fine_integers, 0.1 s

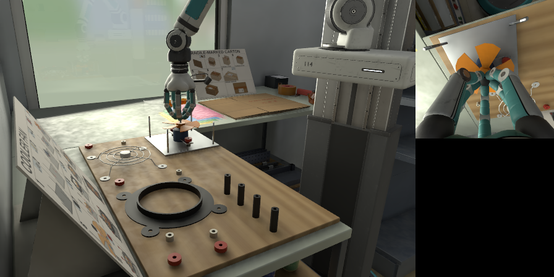R 356 -416 935, 0 0 -100, 99 11 0, 15, tips 0 -14 147, 14 -5 146, 9 13 147, -9 13 146, -14 -5 146. Base. Camera 1072 445 1243, -66 -67 -33, -71 70 1
35598,-41612,93495,-20930,-23363,8,1479,0,-1442,14656,1432,-468,14628,924,1283,14651,-911,1308,14648,-1449,-456,14649,0,0,0

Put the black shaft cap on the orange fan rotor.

35596,-41637,92896,-20933,-23363,17,14,0,-521,14127,287,-82,13951,156,280,13969,-197,234,13970,-265,-61,14029,-3,2,0
